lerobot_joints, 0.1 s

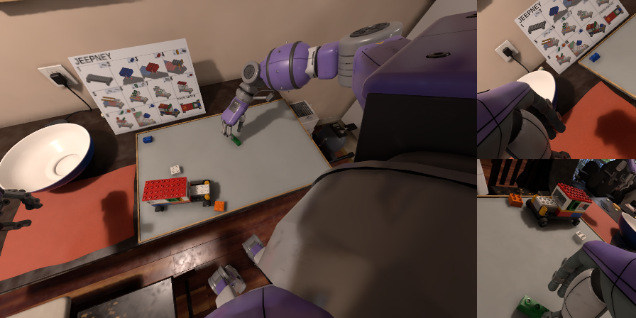R joints 85 62 -92 78 126 -57 -94, 439 -301 70, 0 0 -100, 1 100 0, 27, tips 15 26 125, 23 68 126, 6 68 125, -10 41 66. L joints 84 71 -75 100 80 -43 -2, 515 303 176, 0 0 -100, -86 50 0, 24, tips 15 -27 124, 24 -67 126, 7 -66 125, -10 -40 66. Torso joints 465. Base. Head -41 61. Camera 120 -43 585, 37 -32 -87, -66 -75 0
{"right_j1.pos": 84.8, "right_j2.pos": 62.5, "right_j3.pos": -92.4, "right_j4.pos": 78.1, "right_j5.pos": 125.7, "right_j6.pos": -57.0, "right_j7.pos": -94.3, "right_grip.pos": 28, "right_thumb_x.pos": 15.1, "right_thumb_y.pos": 25.7, "right_thumb_z.pos": 124.6, "right_index_x.pos": 23.3, "right_index_y.pos": 68.2, "right_index_z.pos": 125.9, "right_middle_x.pos": 6.1, "right_middle_y.pos": 67.8, "right_middle_z.pos": 124.9, "right_ring_x.pos": -10.1, "right_ring_y.pos": 40.6, "right_ring_z.pos": 66.3, "left_j1.pos": 83.7, "left_j2.pos": 70.8, "left_j3.pos": -75.4, "left_j4.pos": 99.5, "left_j5.pos": 80.4, "left_j6.pos": -42.6, "left_j7.pos": -2.5, "left_grip.pos": 25, "left_thumb_x.pos": 14.6, "left_thumb_y.pos": -27.2, "left_thumb_z.pos": 124.4, "left_index_x.pos": 23.9, "left_index_y.pos": -67.0, "left_index_z.pos": 125.6, "left_middle_x.pos": 6.7, "left_middle_y.pos": -66.4, "left_middle_z.pos": 125.2, "left_ring_x.pos": -10.0, "left_ring_y.pos": -40.1, "left_ring_z.pos": 66.2, "t1.pos": 465.5, "forward.pos": 0.0, "left.pos": 0.0, "turn_left.pos": 0.0, "pan.pos": -41.0, "tilt.pos": 61.0}

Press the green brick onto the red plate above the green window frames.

{"right_j1.pos": 84.8, "right_j2.pos": 62.4, "right_j3.pos": -92.4, "right_j4.pos": 78.1, "right_j5.pos": 125.5, "right_j6.pos": -57.0, "right_j7.pos": -94.2, "right_grip.pos": 29, "right_thumb_x.pos": 15.2, "right_thumb_y.pos": 26.2, "right_thumb_z.pos": 124.3, "right_index_x.pos": 23.2, "right_index_y.pos": 67.8, "right_index_z.pos": 125.6, "right_middle_x.pos": 6.1, "right_middle_y.pos": 68.0, "right_middle_z.pos": 125.0, "right_ring_x.pos": -10.0, "right_ring_y.pos": 40.1, "right_ring_z.pos": 66.1, "left_j1.pos": 83.7, "left_j2.pos": 70.8, "left_j3.pos": -75.4, "left_j4.pos": 99.5, "left_j5.pos": 80.4, "left_j6.pos": -42.6, "left_j7.pos": -2.5, "left_grip.pos": 25, "left_thumb_x.pos": 14.5, "left_thumb_y.pos": -27.3, "left_thumb_z.pos": 124.5, "left_index_x.pos": 23.9, "left_index_y.pos": -67.1, "left_index_z.pos": 125.6, "left_middle_x.pos": 7.3, "left_middle_y.pos": -67.0, "left_middle_z.pos": 125.2, "left_ring_x.pos": -10.0, "left_ring_y.pos": -40.1, "left_ring_z.pos": 66.2, "t1.pos": 465.5, "forward.pos": 0.1, "left.pos": 0.0, "turn_left.pos": 0.0, "pan.pos": -41.0, "tilt.pos": 61.0}
